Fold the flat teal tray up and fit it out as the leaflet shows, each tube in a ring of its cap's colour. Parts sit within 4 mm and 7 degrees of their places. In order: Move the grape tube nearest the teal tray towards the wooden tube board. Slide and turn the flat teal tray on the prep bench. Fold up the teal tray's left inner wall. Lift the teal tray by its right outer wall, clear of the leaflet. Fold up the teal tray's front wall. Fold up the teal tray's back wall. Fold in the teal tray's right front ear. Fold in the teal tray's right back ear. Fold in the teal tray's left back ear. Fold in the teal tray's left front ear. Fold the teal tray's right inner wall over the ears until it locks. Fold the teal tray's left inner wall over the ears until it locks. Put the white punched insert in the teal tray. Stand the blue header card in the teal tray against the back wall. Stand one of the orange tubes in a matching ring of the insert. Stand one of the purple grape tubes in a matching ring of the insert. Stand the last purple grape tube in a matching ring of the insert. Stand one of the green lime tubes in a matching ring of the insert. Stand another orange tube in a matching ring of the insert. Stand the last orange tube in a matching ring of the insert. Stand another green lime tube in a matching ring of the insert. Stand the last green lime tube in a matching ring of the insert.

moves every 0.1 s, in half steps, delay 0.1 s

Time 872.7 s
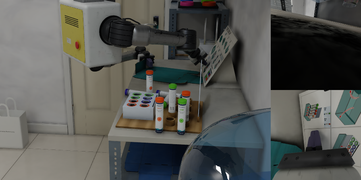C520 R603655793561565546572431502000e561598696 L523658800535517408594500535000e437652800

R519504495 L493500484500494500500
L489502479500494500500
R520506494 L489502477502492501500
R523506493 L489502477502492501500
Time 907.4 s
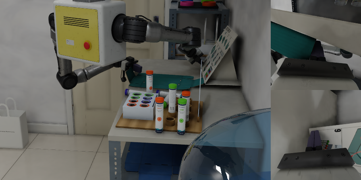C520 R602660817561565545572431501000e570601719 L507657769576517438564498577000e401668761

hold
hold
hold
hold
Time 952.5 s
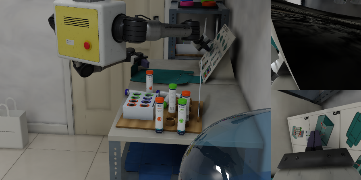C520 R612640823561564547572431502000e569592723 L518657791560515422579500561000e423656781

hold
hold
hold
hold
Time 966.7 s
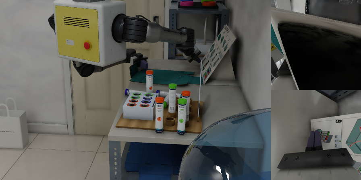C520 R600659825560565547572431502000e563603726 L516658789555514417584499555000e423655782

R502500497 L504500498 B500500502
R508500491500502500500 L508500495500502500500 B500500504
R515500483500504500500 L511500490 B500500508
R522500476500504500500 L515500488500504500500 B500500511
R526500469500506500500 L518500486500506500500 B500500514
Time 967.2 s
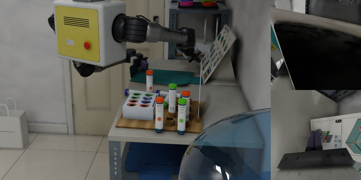C520 R599659825560564547572431502000e565603726 L516658789555514418583499555000e423655781

R532500463500506500500 L524500484500508500500 B500500516
R537500459500508500500 L528500482500508500500 B500500518
R539500456500508500500 L529500480500508500500 B500500520
R537500455500508500500e533490466 L530500478500508500500 B500500522
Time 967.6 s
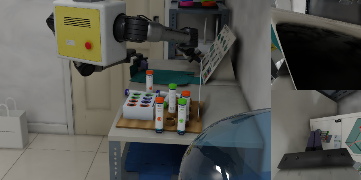C520 R600659824561564547572431502000e569602726 L517658789554514417584499555000e425653780

R541500453500508500500e533488466 L530500478500508500500 B500500522
R543500454500508500500 L533500478500508500500 B500500522
R544500452500510500500 L533500478500508500500 B500500522
R538500453500510500500 L530500478500508500500 B500500521
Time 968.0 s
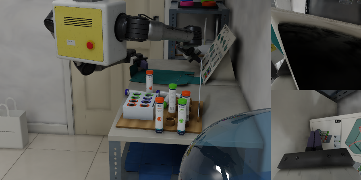C520 R600659825560564547572431502000e574600726 L517658789555514417583499555000e426651778

R535500458500508500500 L526500481500508500500 B500500520
R533500462500506500500 L525500483500508500500 B500500518
R530500467500506500500 L521500485500506500500 B500500516
R526500474500506500500 L517500487500504500500 B500500513
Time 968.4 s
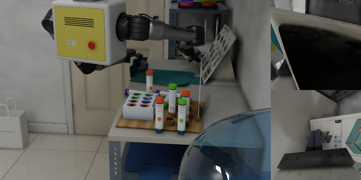C520 R599659825560564547572431502000e577600727 L516658789555514417584499555000e427649776

R519500481500504500500 L514500490500504500500 B500500510
R513500487 L510500495 B500500507
R508500491 L507500497 B500500504
hold
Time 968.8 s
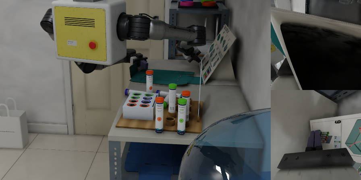C520 R599659825560564547572431502000e578600727 L516658789555514418583499555000e427648776

hold
hold
hold
hold
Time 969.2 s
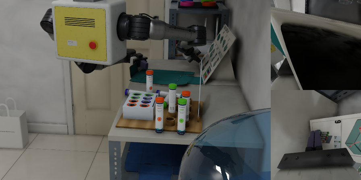C520 R599659825560564547572431502000e578600727 L516658789555514418583499556000e427648776

hold
hold
hold
hold
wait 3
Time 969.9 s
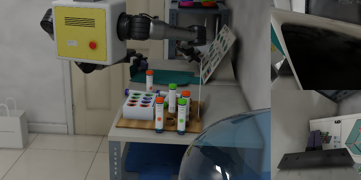C520 R599659825560564547572431502000e578600727 L516658789555514418583499556000e427648776

R506502501 L496500502
R511502505 L493500503
R511504505 L490500505
R511504505500502500500 L490500505
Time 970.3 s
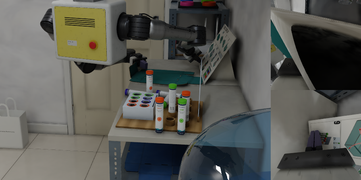C520 R601659826560564547572431502000e578600728 L515658790555514418583499556000e426648776

R511504505 L491500504
R513506506 L491500504
R514506504 L492500505
R513506506 L492500505
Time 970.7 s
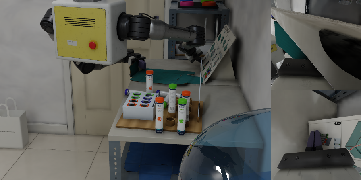C520 R603660827561564547572431502000e577601729 L513658791555514418583499556000e425649776

R511506509 L495500509
R509504512 L498500511
R506504513500500500500 L502500513
R506504513 L503500514
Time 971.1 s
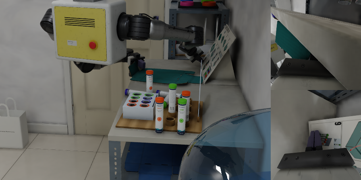C520 R604660829561564547572431502000e575601731 L512658793555514418583499555000e425647778

R506504513 L503500514
R508504514 L502500513
R508504514 L502498513
R506504513 L503498514
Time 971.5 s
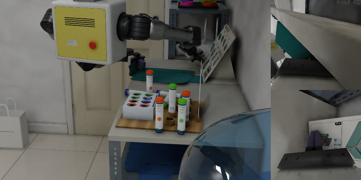C520 R604660832561564546572430502000e572602734 L512658796555514418583499556000e427645779

R506504513 L504500512
R506502513 L503500511
R506502509 L498500499
L496500488
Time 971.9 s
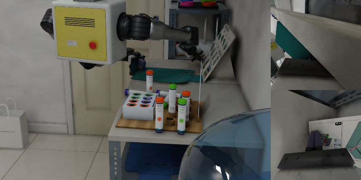C520 R605660835561564546572431502000e569603736 L513657798555514418583498555000e428644780

L495502481
L497502479
L497502479
L499502478
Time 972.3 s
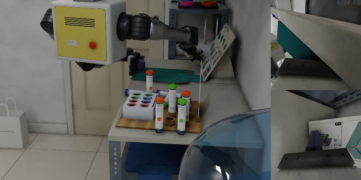C520 R604660835561564546572431502000e570603736 L512657795555514418583498555000e426646778

R510504499 L503502476
R515504498 L509504475
R515506498 L509504475
R518506497 L509504475
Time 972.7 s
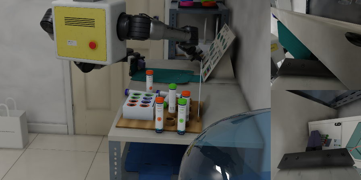C520 R604660835561565546572431502000e570602736 L512657792554514417584498555000e425648777

L508502472
R521508497 L506502471
L505504473
R524510496 L503504472
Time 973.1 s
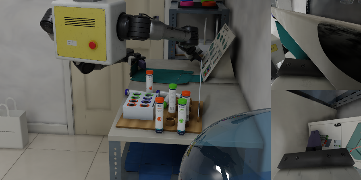C520 R603660835561565546572431502000e570602736 L513657789554514417584498555000e425649775

L502504471
L499502476
R515512495 L497502479
L501502479
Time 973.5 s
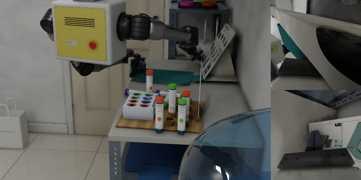C520 R605660835561564546572431502000e570603736 L513657785555514417584499555000e423652773

L503502480
hold
hold
hold
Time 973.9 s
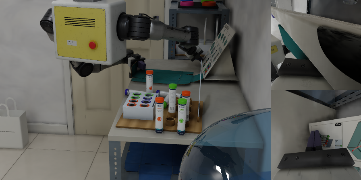C520 R604660835561564546572430502000e570603736 L512657784555514417584499555000e423653772

hold
R517510496
hold
hold
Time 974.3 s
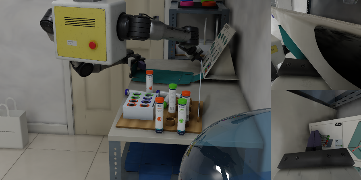C520 R604660834561564546572431502000e570603736 L512658784555513417584499555000e423653772

hold
L503502492
hold
hold
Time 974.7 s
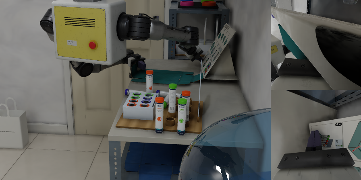C520 R604660834561564546572431502000e570603736 L513657784554513417584499555000e423652772

hold
hold
hold
hold
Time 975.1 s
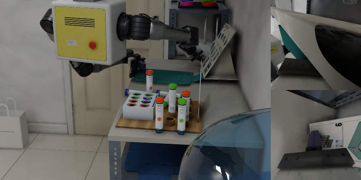C520 R604660834561564546572431502000e570603736 L513657784554514417584499555000e423652772

hold
L502502489
L500504488
L501504487
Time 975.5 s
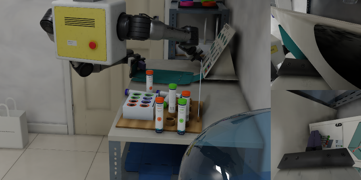C520 R604660834561564546572431502000e570603736 L512657784554513417584499555000e423653772

hold
R518510497 L501502487
hold
L498504485
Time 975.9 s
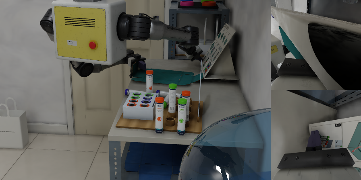C520 R604660834561565546572431502000e570602736 L513657783554513417584498554000e423653772

R523512498 L498504485
L498506485
L501504484
L502502485
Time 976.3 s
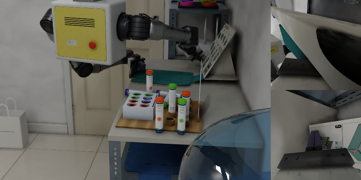C520 R604660834561565546572431502000e570603736 L512657782554513417584499554000e422653771

L500502486
R518512497
L501504487
hold
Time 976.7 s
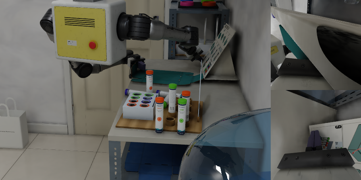C520 R604660834561565546572431502000e570603736 L512657782554513417584499555000e422654771

L502504485
L501502487
hold
hold
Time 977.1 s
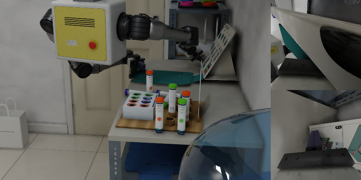C520 R604660834561564546572431502000e570603736 L512657781554513417584499555000e421654771

hold
hold
hold
R502500497500500500500 L503500499500500500500
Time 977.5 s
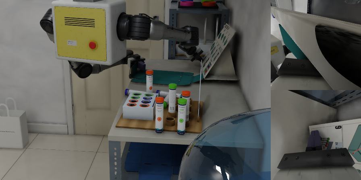C520 R604660834561564546572431502000e570603736 L512657781554513417584499554000e421654770

hold
hold
hold
hold
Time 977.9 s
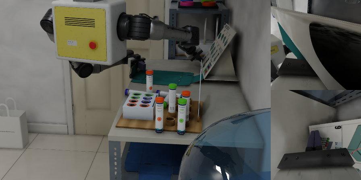C520 R604660833561565545572431501000e571602735 L512657781554513417584499554000e422654771

hold
hold
hold
hold
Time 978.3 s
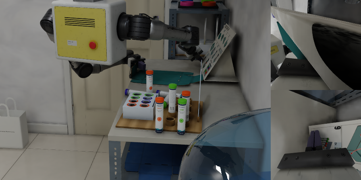C520 R604660833561565546572431501000e571602736 L512657781554513417584499554000e422654771

hold
R504504500
hold
hold
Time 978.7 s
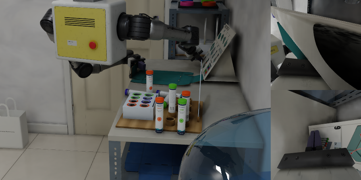C520 R604660834561564546572431501000e571602736 L512657781554513417584499554000e422654771

L503500502500502500500
L504500512500504500500
L507500519501504498500
L507500519501504498500
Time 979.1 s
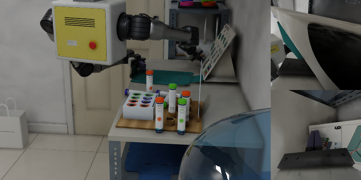C520 R604660834561564546572430501000e570602736 L513657784552513415585499552000e424651773

L507500519500506500500
L506500520500506500500
L506500520500506500500
R500500500 L506500520502506501500
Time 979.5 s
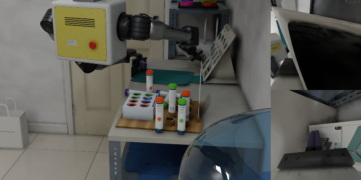C520 R604660834561564546572431502000e570603736 L514657788548513413588498548000e429646777

R496496500 L507500519502506501500
R491490499 L507500519500506500500
R487486499 L506502518
R487488499500498500500 L507500516500504500500
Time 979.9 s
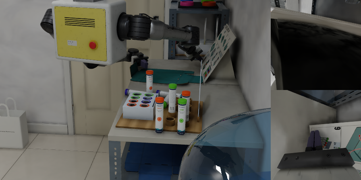C520 R603658833561564546572431502000e571602735 L516657792544513411590499544000e434641780

R487490499 L504500509
R487490494
R490494478
R493498458
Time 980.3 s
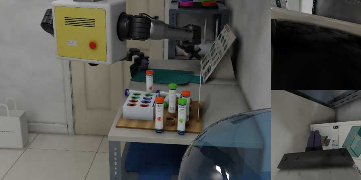C520 R600656831561564547572431502000e574600732 L516657793543513411590498543000e436638781

R495500436
R494500423
R493502416e548488431
R492502415e543486430
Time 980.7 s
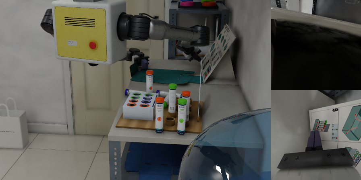C520 R598656816561564546572430502000e584598719 L516657793543513411590498543000e436638781

R492502415e539490425
R494502414500500500500e533494431
R494502414e530492429
R492500415e526492427
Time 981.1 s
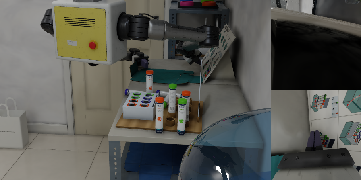C520 R597656797561564547572430502000e592596703 L516657793543513411590498543000e436639781

R492502415e522494431
R493502416e519494427
R493502416e515494430
R495502421e512490435
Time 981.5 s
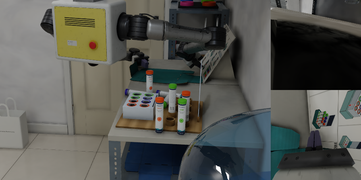C520 R595656779561564547572430502000e596595687 L516657793543513411590498543000e436639781

R495502436
R497500456
R498500477
hold
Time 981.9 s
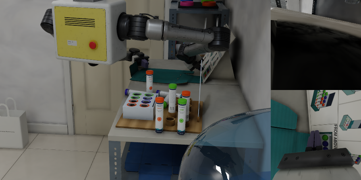C520 R594656768561564547572430502000e597594679 L516657793543513411590498543000e436638781

R499500502
hold
hold
R497500482
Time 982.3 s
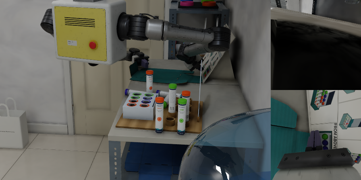C520 R594656768561564547572430502000e597594679 L516657793543513411590498543000e436638781

R497500463
R497500448
R495502443
R495500443
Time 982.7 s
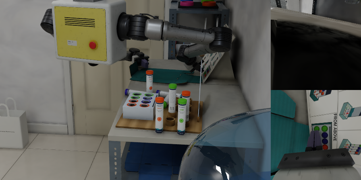C520 R593656759561564547572430502000e597593670 L516657793543513411590498543000e436638781

R494500445
R496500450
R498502461
R501508479
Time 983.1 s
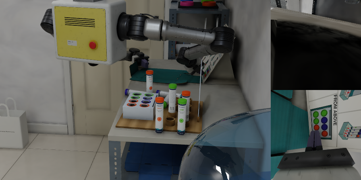C520 R592656748561564547572430502000e597591661 L516657793543513411590498543000e436638781

R504514493
R507514500
R506514501
R504514500
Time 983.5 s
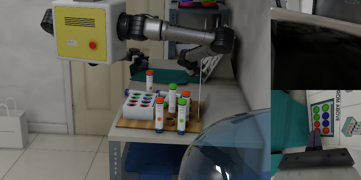C520 R593659747561564547572430502000e596592660 L516657793543513411590498543000e436638781

R506514499
hold
hold
hold
